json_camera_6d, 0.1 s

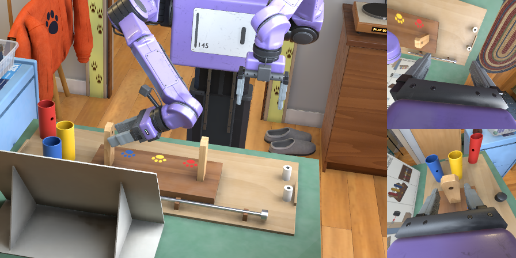R -207 15 1736, -88 29 36, 17 -52 84, 60. L 169 -72 1630, -7 85 52, 99 13 -8, 94. Base. Camera 1066, 7 -85 -52
{"right": {"position": [-0.207, 0.015, 1.736], "rotation": [-0.434, -0.804, -0.407, 0.171, -0.517, 0.839], "gripper": 0.060}, "left": {"position": [0.169, -0.072, 1.630], "rotation": [0.130, -0.512, 0.849, 0.989, 0.126, -0.075], "gripper": 0.094}, "base": [0.000, 0.000, 0.000]}

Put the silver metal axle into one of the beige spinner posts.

{"right": {"position": [-0.173, -0.004, 1.724], "rotation": [-0.447, -0.799, -0.402, 0.170, -0.517, 0.839], "gripper": 0.060}, "left": {"position": [0.169, -0.072, 1.630], "rotation": [0.130, -0.512, 0.849, 0.989, 0.126, -0.075], "gripper": 0.094}, "base": [0.000, 0.000, 0.000]}
